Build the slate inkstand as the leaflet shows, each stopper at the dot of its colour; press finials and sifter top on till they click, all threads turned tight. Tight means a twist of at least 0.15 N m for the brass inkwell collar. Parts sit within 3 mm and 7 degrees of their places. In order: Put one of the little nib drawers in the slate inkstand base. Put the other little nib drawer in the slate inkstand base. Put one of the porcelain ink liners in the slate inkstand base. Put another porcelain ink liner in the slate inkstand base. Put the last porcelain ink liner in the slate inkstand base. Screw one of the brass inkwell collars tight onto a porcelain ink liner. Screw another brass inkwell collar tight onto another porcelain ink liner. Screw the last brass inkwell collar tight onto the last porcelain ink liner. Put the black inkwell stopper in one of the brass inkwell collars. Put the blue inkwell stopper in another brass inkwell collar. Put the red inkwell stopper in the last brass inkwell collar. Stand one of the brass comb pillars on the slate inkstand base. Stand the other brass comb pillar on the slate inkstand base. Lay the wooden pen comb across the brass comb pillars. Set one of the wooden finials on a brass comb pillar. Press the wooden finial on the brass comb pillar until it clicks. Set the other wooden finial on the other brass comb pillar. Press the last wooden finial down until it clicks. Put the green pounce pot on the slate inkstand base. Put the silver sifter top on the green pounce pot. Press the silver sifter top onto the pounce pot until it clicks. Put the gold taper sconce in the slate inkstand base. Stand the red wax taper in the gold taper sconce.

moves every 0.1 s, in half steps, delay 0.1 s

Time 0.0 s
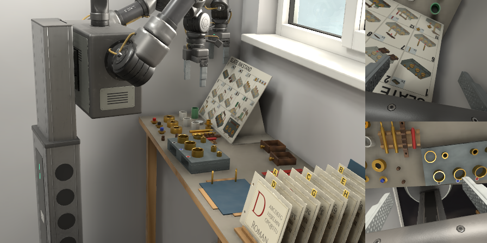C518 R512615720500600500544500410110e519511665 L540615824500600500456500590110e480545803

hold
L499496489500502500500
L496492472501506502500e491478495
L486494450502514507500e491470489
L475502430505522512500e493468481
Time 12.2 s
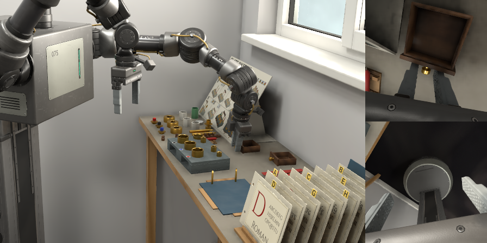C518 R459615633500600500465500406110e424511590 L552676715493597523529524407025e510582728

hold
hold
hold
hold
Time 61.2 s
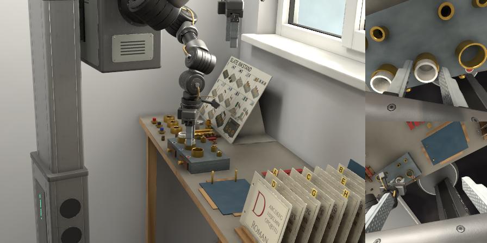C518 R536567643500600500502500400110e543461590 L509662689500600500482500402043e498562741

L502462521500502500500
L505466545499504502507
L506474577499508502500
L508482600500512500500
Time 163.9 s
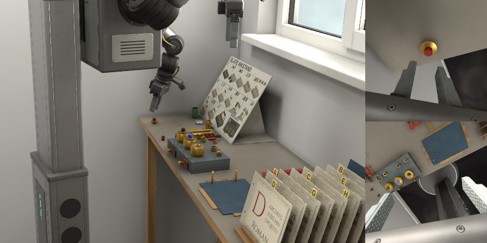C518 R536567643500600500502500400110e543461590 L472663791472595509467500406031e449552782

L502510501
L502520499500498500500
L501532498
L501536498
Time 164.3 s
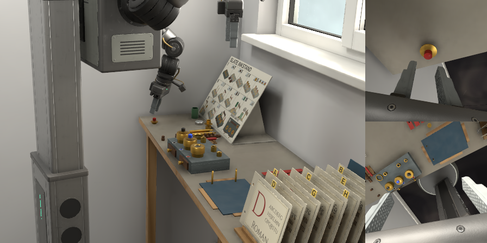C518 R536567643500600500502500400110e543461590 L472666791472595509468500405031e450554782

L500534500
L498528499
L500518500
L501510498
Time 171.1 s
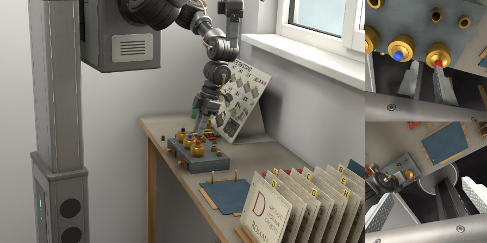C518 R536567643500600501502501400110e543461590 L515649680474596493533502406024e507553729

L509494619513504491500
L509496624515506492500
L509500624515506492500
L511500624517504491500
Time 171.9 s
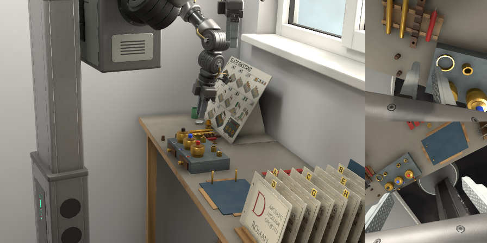C518 R536567643500600500502500400110e543461590 L519649730487598515528518406020e495543752

L510510615513504491500e465506540
L509512605512502493500e467512534
L506516585509502497500e469518528
L505518562505502497500e478522518
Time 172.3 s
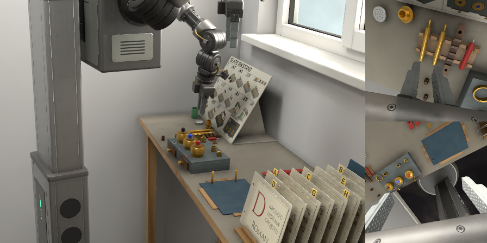C518 R536567643500600500502500400110e543461590 L520651753491597524527525407020e488543760

L502522534503502497500e487526509
L500518513e496522501
L499510502e495514503
hold
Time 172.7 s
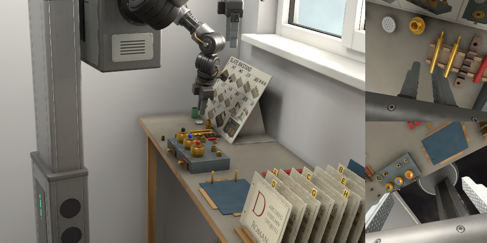C518 R536567643500600500502500400110e543460590 L521655760493596526526527407020e485548762

hold
hold
L500512500
L501526498
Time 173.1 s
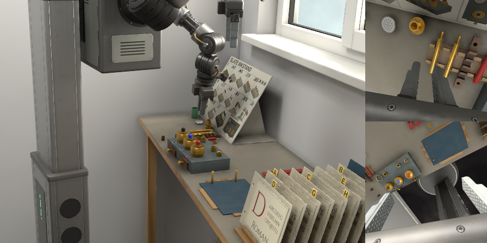C518 R536566643500600500502500400110e543461590 L521655760493596526526526407020e484548763

L502540499
L502548499500498500500
L501554498
L501554498
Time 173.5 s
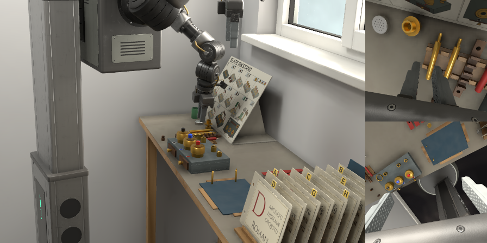C518 R536567643500600500502500400110e543461590 L521664759493596525527526407020e485554760

L500550500
L500544500
L500532500
L500520500
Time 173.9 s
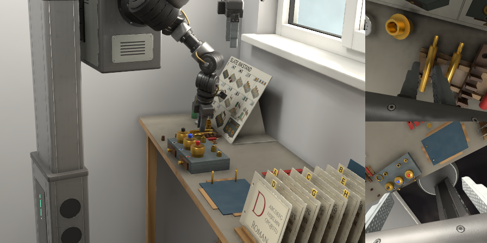C518 R536567643500600500502500400110e543461590 L521673759493596525527526407020e486562756

L501508498
hold
L500502500500500500486
hold
hold
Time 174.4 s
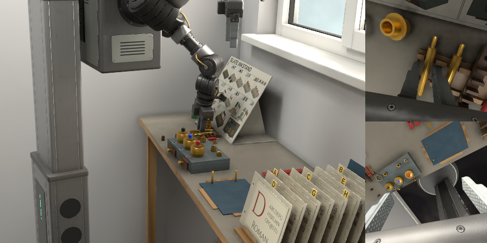C518 R536567643500600500502500400110e543461590 L521675759493596526527527407020e486564755

L500502500
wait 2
L500486500
R501502502 L501470496498502499500
R503514511501504502500 L505456485495508496500
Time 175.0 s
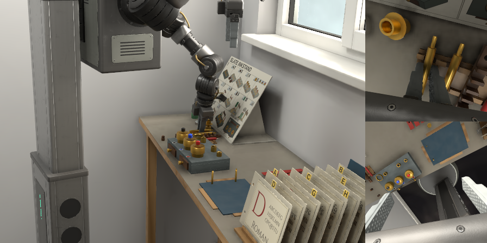C518 R536567643500600500502500400110e543461590 L521675759493596525527527407011e486563755

R504530522505508506460 L506456464487516494500
R509550540509514511460 L511454443480526490500
R514564552514518517460 L515456429475534486500
R515576561516526523460e577590516 L516460423473540479500e468464538
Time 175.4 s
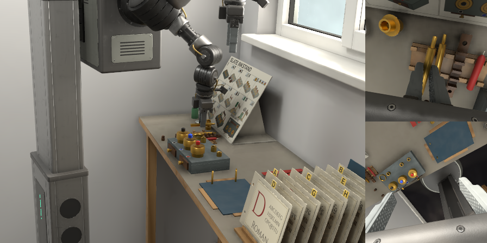C518 R537572648496600504496504400095e548466593 L522666753499598518518518403011e483556761

R516578565519530527460e584612504 L518462424471542477500
R516580565518534530464e578618498 L517464422472544473500
R515578563518534532500e564614496 L516464423473544471500
R512574564516534536500e551610498 L514464425476544468500
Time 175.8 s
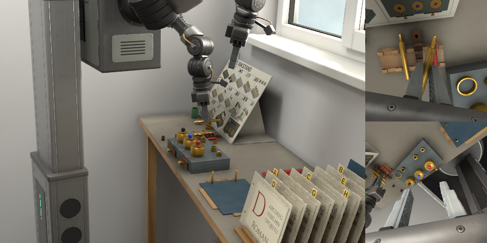C518 R540588661480596517475512404037e563487596 L526658737517598497490499401011e476550769

R514572567516532538500 L516464425477542464500
R514574567514532537500 L516464423480542463500
R514576567514530537500 L516462423482540461500
R514578565512526537500 L514462423484536462500
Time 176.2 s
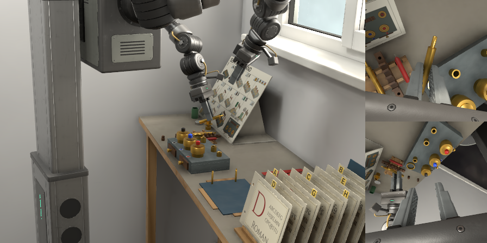C518 R543603674462586533451511414030e572510596 L529650722536590475459491409011e468551774

R513576562509522534500 L513462427487530465500
R504568557507518527500 L513464435490524470500
R494558548505512518500 L508470444493518475500
R487542536503508509500 L506476458495512482500
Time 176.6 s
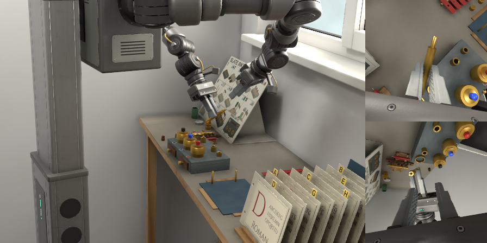C518 R545619687449573545436502423030e574533601 L532643707549577458438496421011e463555776

R485526523 L504482472497508489500
R489514509500500500500 L503490484
hold
R500500500500500500500
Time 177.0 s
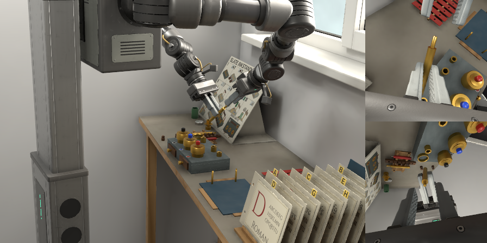C518 R542626692447571547433500426030e573541605 L534639700553571453433500426011e463557775

hold
R499500502
R494506505
R488514511
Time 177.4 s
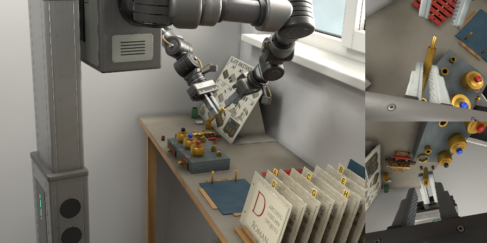C518 R542626692447571547433500426030e573541605 L534639700553571453433500426011e463557775

R482524518501502498500
R479532523
R477532522
R478528518
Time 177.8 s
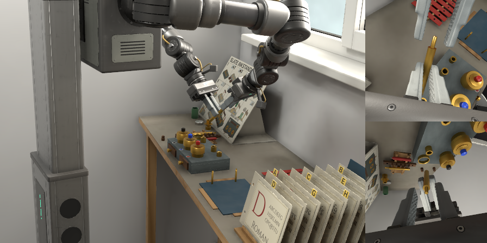C518 R539631696448571548433501426030e571545608 L534639700553571453433500425011e463557775

R483520514
R489514509
hold
hold
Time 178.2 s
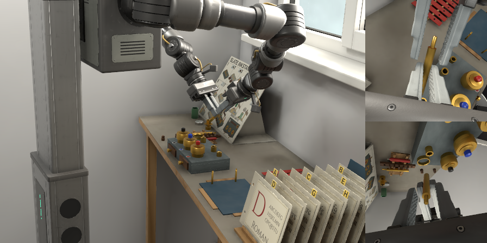C518 R536635699448571548433501426030e569548612 L533639700553571453433500425011e463557775

hold
R500500500500500500477
hold
hold
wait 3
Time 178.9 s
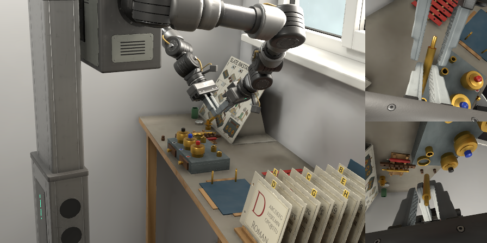C518 R536635699448571548433501426021e569549612 L533639700553571453433500425011e463557775

hold
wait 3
L498498499500500500513
hold
R500500500
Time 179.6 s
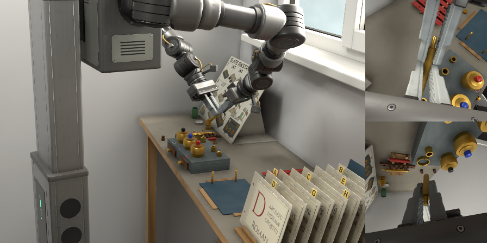C518 R536635699448571548433501426011e569549612 L534639700553571453433500425012e463557775

L500500500
L496494505
L486482513
R495502503501502496500 L478468527501500502500e477464520
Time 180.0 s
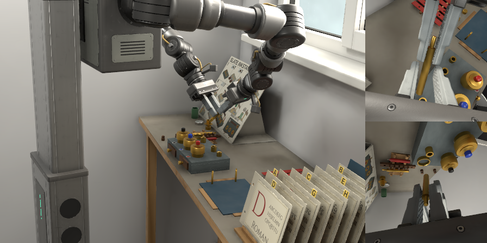C518 R536636699448571548433501426011e569549612 L533639701553571453433500425024e463557776

R489508507504504487500 L472464544505500506500e474450524
R484514512510508474500 L472464565513500514500e481430523
R483518516517514463500 L474468588520502523500
R486518519520518454500 L478468602527502529500
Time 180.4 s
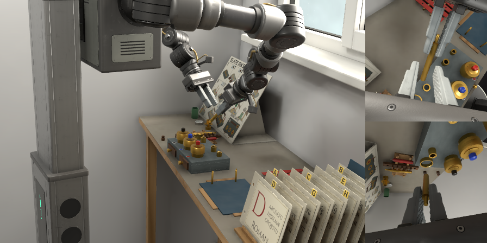C518 R534637700456574551431509428011e569549613 L528632709549575456433500425024e458547780

R490518520522520448500e488518519 L481474607530500534500
R487516521511518449500 L481476607533500537500
R484512520494514458500 L481476607533500537500
R480506519471506471500 L480474611533500537500
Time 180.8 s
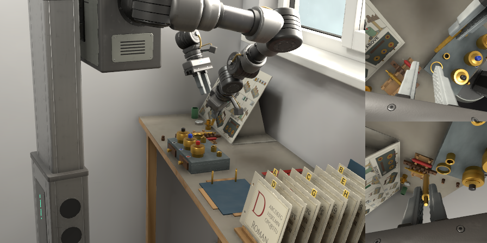C518 R531641704490576564431541440011e567552616 L524626730531591472433500426024e459530781

R479496515451502483500 L480472611532500534500e528452481
R479492508437500494500 L481474601527500529500e527464481
R477492501431500500500e415460612 L483476585522498523500e519474487
R474498495436500504500e414490593 L487480565516500517500e517476486
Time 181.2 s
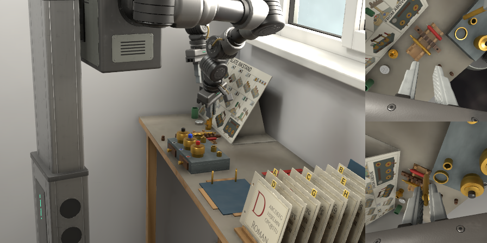C518 R527642707502592540436532430011e556542638 L519621752509599491433500426024e464520778

R474506490446502505500e419506576 L493484546511500512500e511484493
R480514490463502504500e433514557 L496492528
R487516494481500501500e460520530 L499496510
R495516496492500500500e480520513
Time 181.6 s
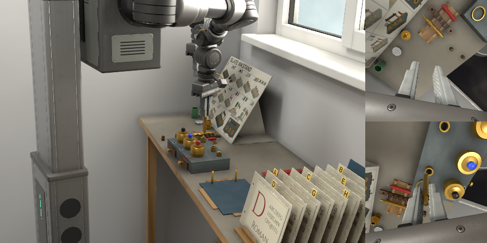C518 R522643706500600504435503424011e540542654 L517618762501600499433500426024e466517776

R499508498e492510506
Re500504500
hold
L500498500
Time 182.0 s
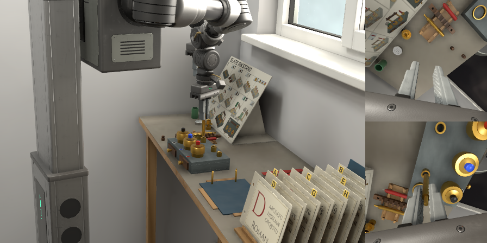C518 R521645706500600500435500424011e537545655 L517618763500600500433500426024e466517776

hold
R500502500
R502506499
R502508499
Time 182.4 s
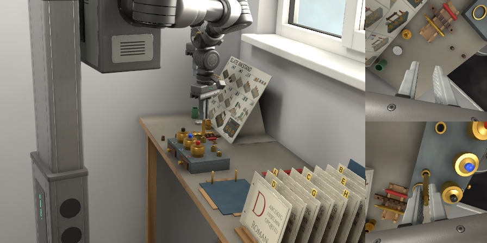C518 R521645706500600500435500424011e537545655 L517618763500600500433500426024e466517776

R502510499
R500510500
R500510500
R498510499
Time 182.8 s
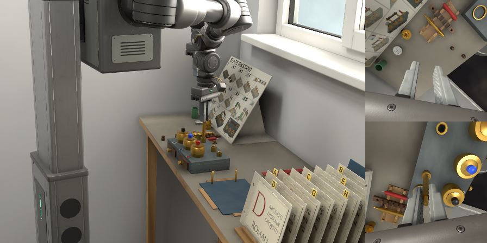C518 R522647706500600500435500424011e537547655 L517618763500600500433500426024e466517776

R498514499
R500516500e497522497
R502518499e497526497
R501514498e499520496
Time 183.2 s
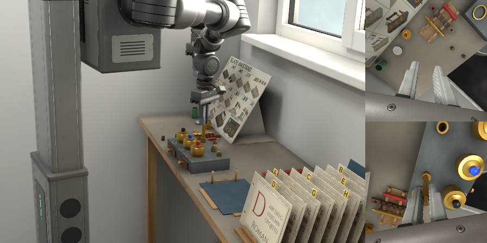C518 R522650706500600500435500424011e536549655 L517618763500600500433500426024e466517776

hold
hold
hold
hold
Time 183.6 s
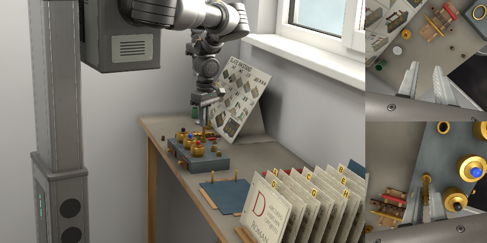C518 R522651706500600500435500424011e536552655 L517618763500600500433500426024e466517776

R500504500500500500511
hold
hold
hold
R500490500 L501506496500496500500
